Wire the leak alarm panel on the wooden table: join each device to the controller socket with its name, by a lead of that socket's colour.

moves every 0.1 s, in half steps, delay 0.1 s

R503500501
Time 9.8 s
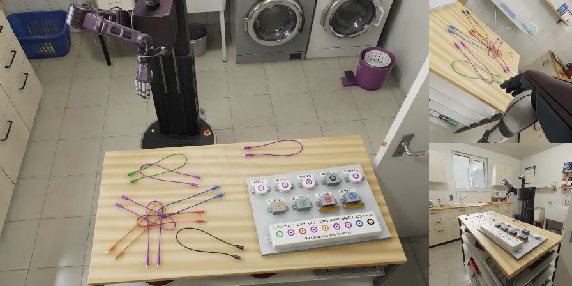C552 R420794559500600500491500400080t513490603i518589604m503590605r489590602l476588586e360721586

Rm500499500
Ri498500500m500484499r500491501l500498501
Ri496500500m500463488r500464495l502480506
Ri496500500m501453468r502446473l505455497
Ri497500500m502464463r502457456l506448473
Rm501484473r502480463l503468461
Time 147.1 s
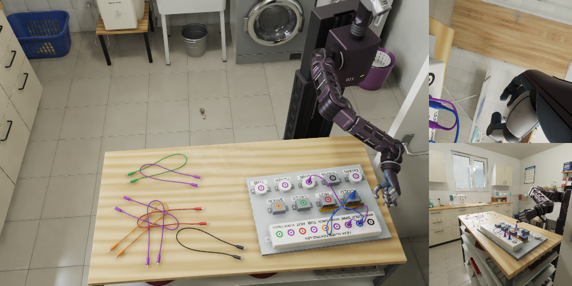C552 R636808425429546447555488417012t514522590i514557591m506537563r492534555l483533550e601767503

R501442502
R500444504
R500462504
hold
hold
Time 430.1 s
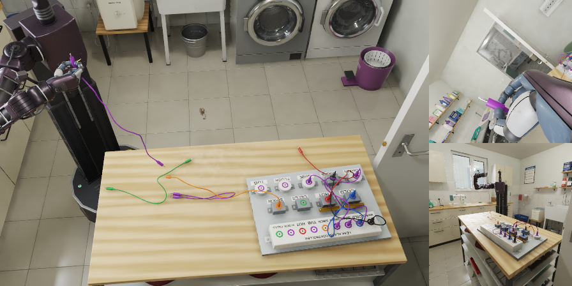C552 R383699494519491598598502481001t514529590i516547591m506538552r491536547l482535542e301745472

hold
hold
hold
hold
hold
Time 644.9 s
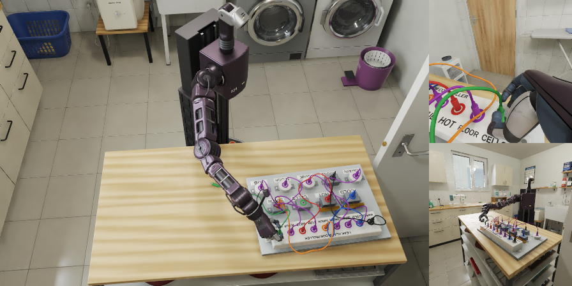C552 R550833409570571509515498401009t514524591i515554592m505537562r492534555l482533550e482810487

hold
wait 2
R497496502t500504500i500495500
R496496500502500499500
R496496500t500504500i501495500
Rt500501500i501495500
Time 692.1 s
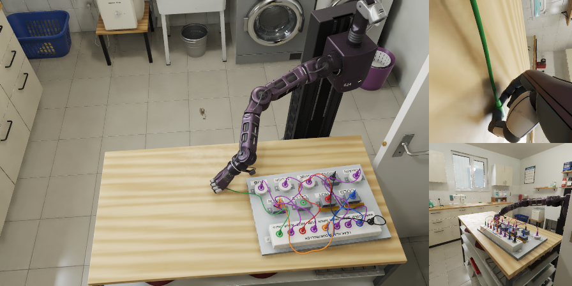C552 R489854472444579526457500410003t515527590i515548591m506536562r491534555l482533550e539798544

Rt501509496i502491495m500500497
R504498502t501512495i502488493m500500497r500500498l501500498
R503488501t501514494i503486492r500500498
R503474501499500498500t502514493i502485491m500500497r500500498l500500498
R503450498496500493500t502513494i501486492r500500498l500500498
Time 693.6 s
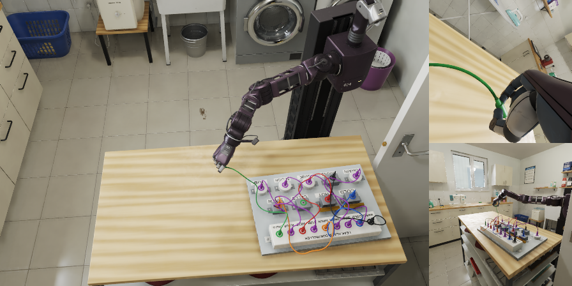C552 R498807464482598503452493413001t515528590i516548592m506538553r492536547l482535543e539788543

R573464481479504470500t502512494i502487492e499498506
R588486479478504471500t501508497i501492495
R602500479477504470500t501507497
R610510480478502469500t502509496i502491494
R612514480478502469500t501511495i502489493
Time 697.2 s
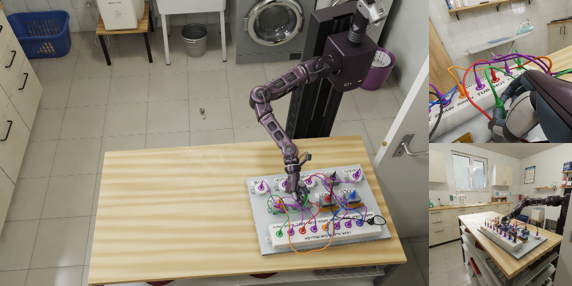C552 R578835443560556444435493424002t515528590i515547592m506538553r492536547l482535543e539797545

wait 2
R503500501498500497500
R503504501497500495500
R502506499
R502506499499500498500t500507497i502492495
R501508502t500509496i502490494
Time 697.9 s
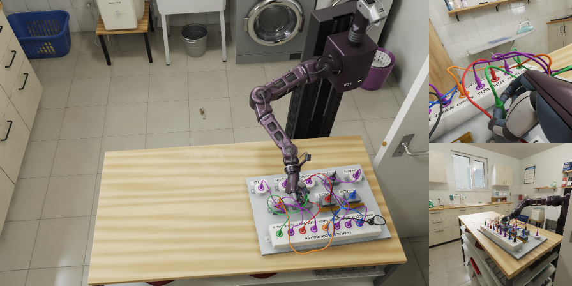C552 R578836443561555443435494424002t515528590i515547592m506538553r492536547l482535543e539798545

R501508502t500511496i502489493
Rt500512495i501488492
Rt501514493i501487491
Rt501516492i501485490
hold
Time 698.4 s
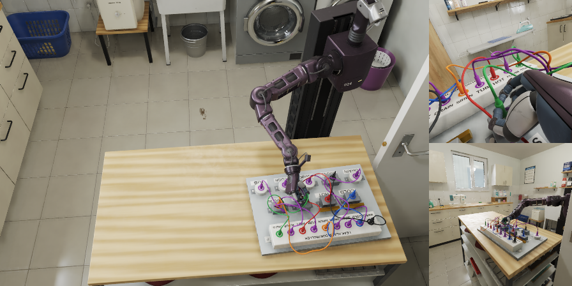C552 R578837443561555443435494424001t515528590i517547591m506538553r492536547l482535543e539798545

hold
hold
R503504498
R503506498
R502508496
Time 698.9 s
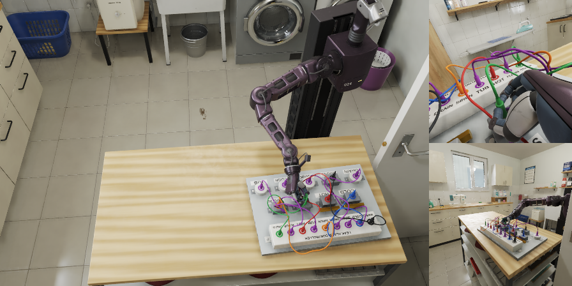C552 R578837443561555443435494424001t515529590i516547591m506538553r492536547l482535543e539799545

R502510496
R502512496
R501514497
hold
hold
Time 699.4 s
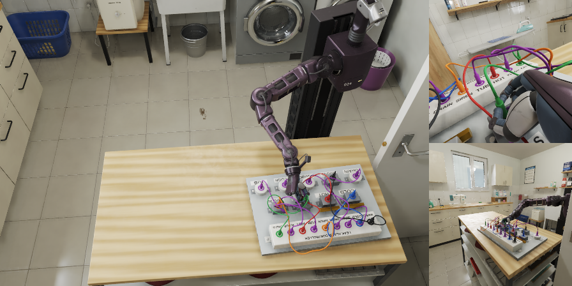C552 R578838443561555443435494424001t515529590i516547591m506538553r492536547l482535543e540800544

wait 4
R501510497
hold
hold
hold
R501504497t500507497i501492495
R501500497t499500500i500499500
R501498497t500498500i500502500
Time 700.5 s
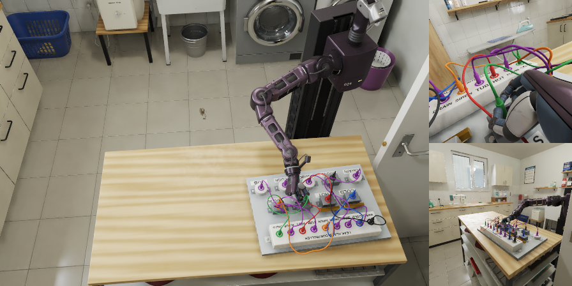C552 R578839443561555443435494424001t515528590i516547591m506538553r492536547l482535543e540800544

Rt500496500i500504500
R500492500
R498484501
R497478502t500501500i500503500m500499503r500500501l500500501
R497480502i499503500m500500505r500498505l500499503
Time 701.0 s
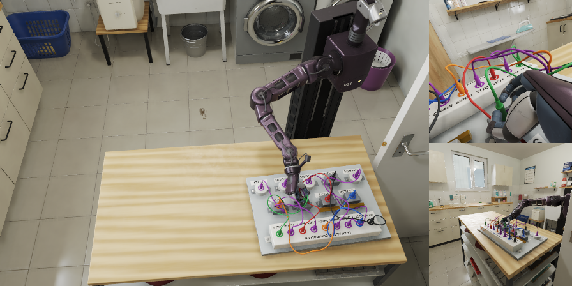C552 R578837443561555443435494424007t515524590i516551591m506538553r492536547l482535543e539799544

R499486503t500501501m500500506r500499504
Rm500500505r500499506l501498504
Rt499499501m500500504l500500503
Rm500499503r500499504
Rr500500502l500500501
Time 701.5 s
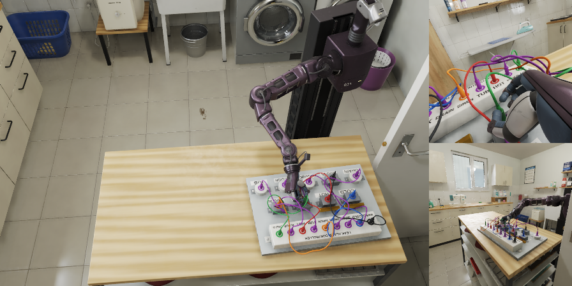C552 R577835443562554443435494424008t515525591i515554591m506537560r492534554l482533548e539797545

Rr500500501l501499502
Rt500505500i500495500m500500501
hold
R502498499i500495500
Ri500495500
Rt500502500i500495500
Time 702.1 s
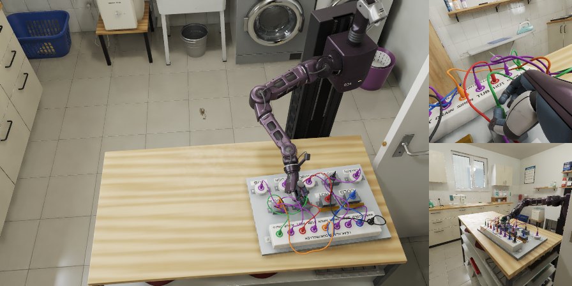C552 R577835443562554443435494424001t514529591i515549592m506536562r492534555l482533550e539797545

R503500501t500497500i500495500
Rt500499499i500499499
Rt501507496i501494496m500500499r500500499l500500499
Rt502515492i503489491m500500497r500500497l500500498
Rt503519489i504484489
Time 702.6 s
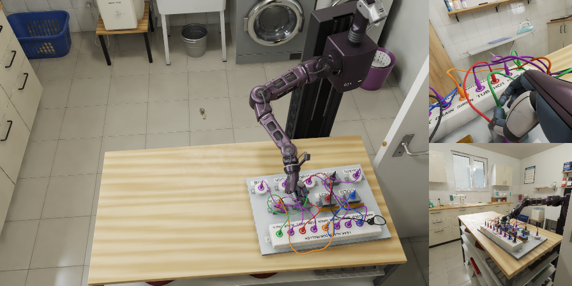C552 R577835442562554443435494424000t515529590i516545591m506536562r492534555l482533549e539798545

Rm500500497l501500498
Rm500500497r500500498l501501498
Rt501513493i502488492r500500498
Rt500508496i501492496m500500497r500500498l500500498
Ri501493496r500500498l500500498
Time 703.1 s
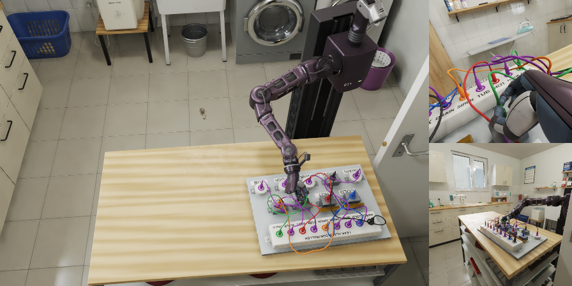C552 R577835442562554443435494424000t515531590i516544591m506536557r492534551l483534546e539798545

R499500503t500508496m500500497r500500498
Rt500510495i498492495r500500498l500500498
Rt500509496i496494496l500501499
Rm500501499r499501499l500501499
R503500501i501491495
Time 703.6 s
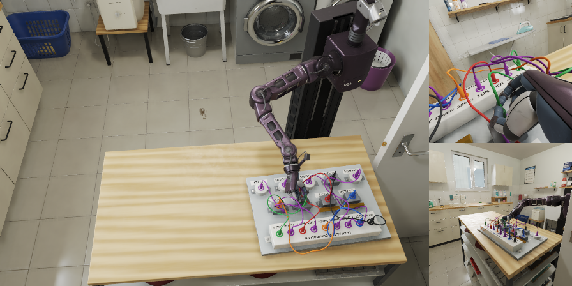C552 R577835443562554443435494424000t515531590i516544591m506536554r492534548l482534544e539797545

Rt501511495i502490494m500501499r500501499l500501499
Rt502514493i503487492r500501499
Rt502516491i503486490
R504504500t502517490i503485489r500501499
R504508500t503518489i504484488
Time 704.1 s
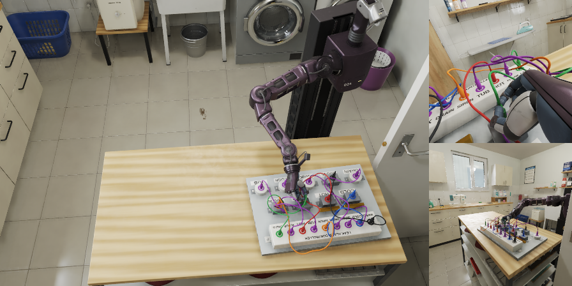C552 R577835443562554443435494424000t515531590i516544591m506538553r492535547l482535543e539797545

R503512501
R503518501t502517490
R502520499503500501500
R503524498
R503528498
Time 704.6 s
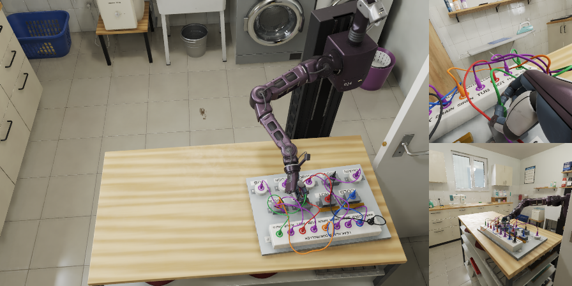C552 R577835443562554443435494424000t516532589i516544590m506538553r492536547l482535543e539798545

R502532499
R501532497
R501532497i503485492
hold
hold
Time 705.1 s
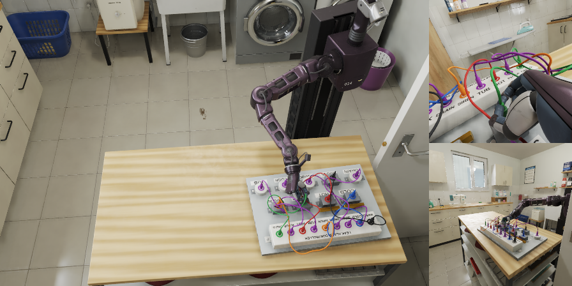C552 R578836443562554443435493424000t516532588i516543589m506538553r492536547l482535543e539799544

R500536496
R501540494
R501540494
hold
hold
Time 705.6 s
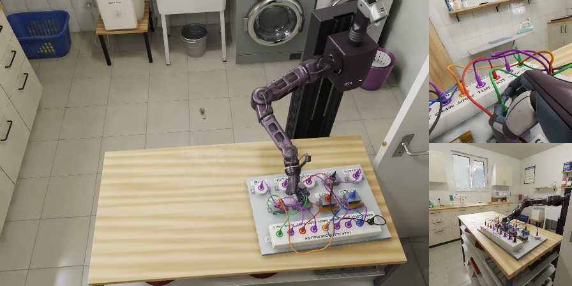C552 R578837442562554443435493424000t517532588i517543589m506538553r492536547l482535543e540800544

R499512498t500514493i502488493r500500501
R499496498t499505498i500497499m500499504r500499503l501499503
R499494498t498494502i498509502m499501506r500498507l501498506
R497494499499500498500t498490503i498513502m499499508r500499505l500499504
R494492506t498489503i498514501l500499502
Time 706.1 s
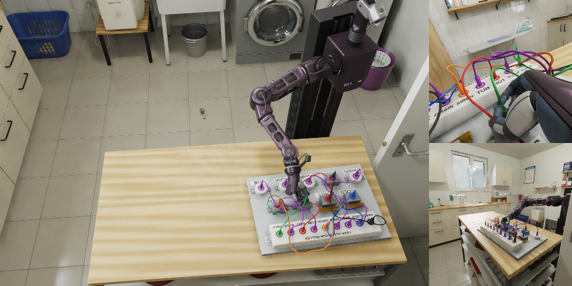C552 R578837442561555444435495424001t516529590i516547591m505537557r492534552l483533547e539799544

R490488511t498492501i499507501m500499503r500500502l500500501
R482482520t500498499m500500502
R472476527t500501499l500500501
R468466532i500499500r500500502l500500501
R467458530l500500501
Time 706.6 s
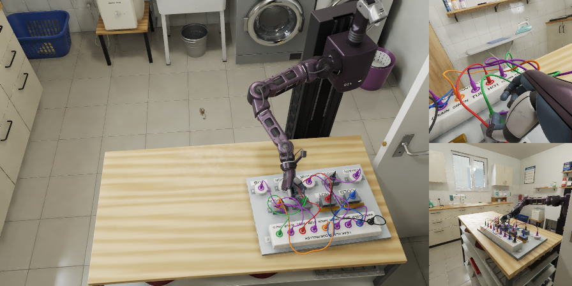C552 R573833446562554443435495424013t514521591i514557592m505536562r492534554l482533548e537794548

R474442526l500500501
R481430519
R492420510
R498418504
R501432502
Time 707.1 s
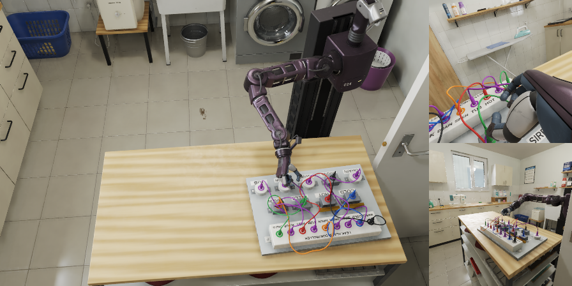C552 R568817451562554443435495424012t514522591i514557592m505536562r492534556l482533550e534783555

R501452502
R503476501
hold
R503498501
hold
hold
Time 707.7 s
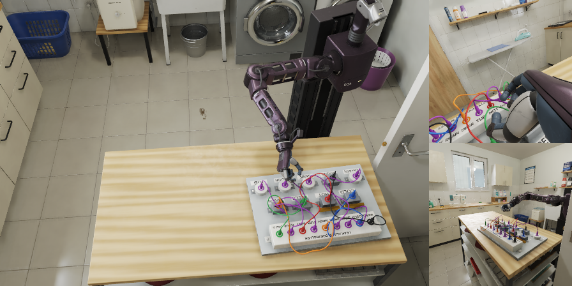C552 R568808451562554443435495424012t514522591i514557592m505536562r492534556l482533550e534779557

R501492509t499490500i499511499
R500482519t499489500e495488519
R499468536e495468534
R499456548
R498450555
R499452552
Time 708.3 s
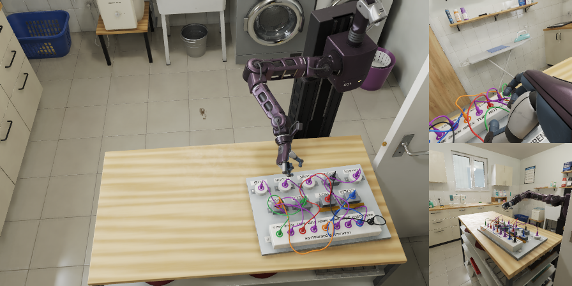C552 R567803457562554443435495424028t513511591i513568591m505536563r492534556l482533550e533773563

R500464542
R501474528
R501486513
hold
R503500501
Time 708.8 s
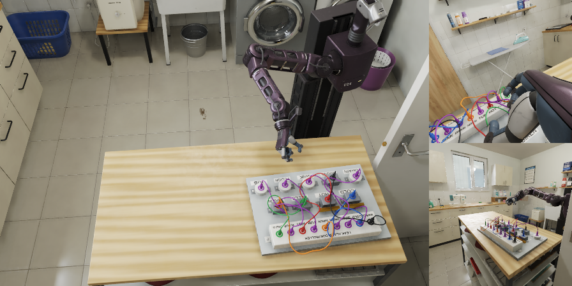C552 R566795466562554443435495424028t513511591i513568591m505536563r492534556l482533550e534764572

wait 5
R503500498
hold
hold
hold
hold
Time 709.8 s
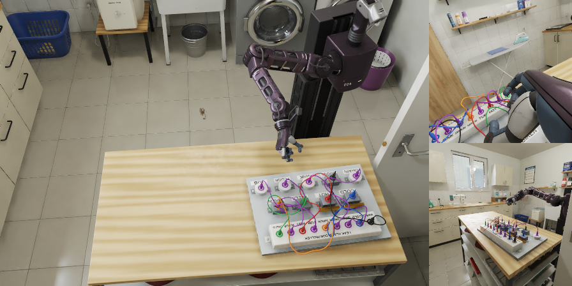C552 R566795466562554443435495424028t513511591i513568591m505536563r492534556l482533550e534764572

hold
hold
hold
hold
hold
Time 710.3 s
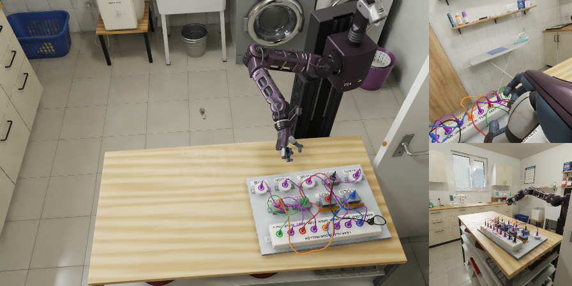C552 R566795466562554443435495424028t513511591i513568591m505536563r492534556l482533550e534764572

hold
hold
hold
hold
hold
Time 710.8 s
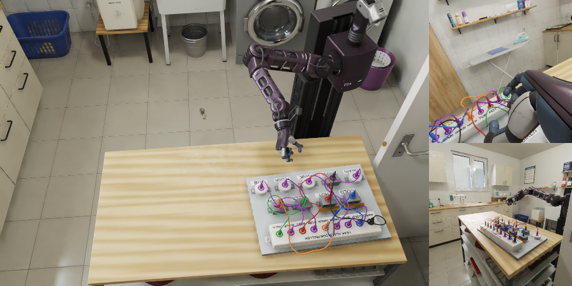C552 R566795466562554443435495424028t513511591i513568591m505536563r492534556l482533550e534764572

done
